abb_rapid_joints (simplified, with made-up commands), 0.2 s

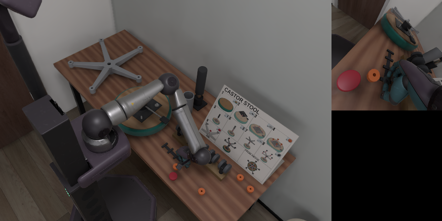R joints 4 89 -54 95 -88 -91 0, 367 -193 2, 0 0 -100, 18 98 0, 10, tips 17 28 106, 18 63 107, 6 44 73, -10 40 66, -22 39 59. Torso joints 671. Base. Camera -192 -673 1307, 43 47 -77, 74 -67 1
MoveAbsJ [4.4,88.7,-54.3,95.1,-87.6,-91.3,0.3], v10, fine, tool0;
g_MoveTo 10.2;
Set_thumb [17.1,28.2,105.9];
Set_index [17.8,63.2,107.2];
Set_middle [6.5,43.6,73.4];
Set_ring [-9.8,40.4,65.8];
Set_little [-21.5,39.1,59.3];
Set_torso [671.0];
Set_base [0.0,0.0,0.0];

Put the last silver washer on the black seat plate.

MoveAbsJ [4.1,87.9,-54.7,95.8,-88.1,-91.7,0.3], v30, fine, tool0;
g_MoveTo 6.1;
Set_thumb [17.1,30.8,104.7];
Set_index [18.8,59.2,106.2];
Set_middle [6.4,43.6,70.8];
Set_ring [-9.8,40.3,63.2];
Set_little [-20.5,38.9,56.6];
Set_base [-0.1,-0.1,0.0];
